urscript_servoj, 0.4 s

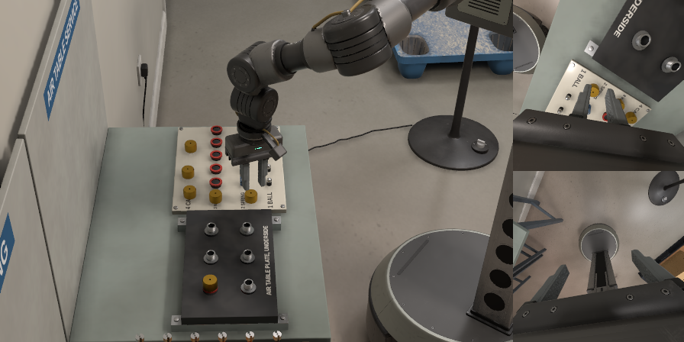R joints 122 10 -84 137 -73 29 -137, 310 -65 1236, 0 0 -100, 0 -100 0, 110. L joints 88 92 -118 92 -60 -1 -121, 290 668 938, 0 0 -100, 52 85 0, 26. Torso joints 868. Camera -546 1775 2088, 47 -62 -63, -80 -60 1
servoj([2.1312, 0.1734, -1.4685, 2.3858, -1.2693, 0.5103, -2.3901]) # right
rq_move(0) # right
servoj([1.5380, 1.5974, -2.0513, 1.6021, -1.0557, -0.0170, -2.1174]) # left
rq_move(195) # left
set_torso([0.868])

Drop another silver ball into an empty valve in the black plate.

servoj([2.1309, 0.1744, -1.4688, 2.3858, -1.2694, 0.5099, -2.3911]) # right
servoj([1.5046, 1.4580, -2.0089, 1.7893, -1.0759, -0.1117, -1.8142]) # left
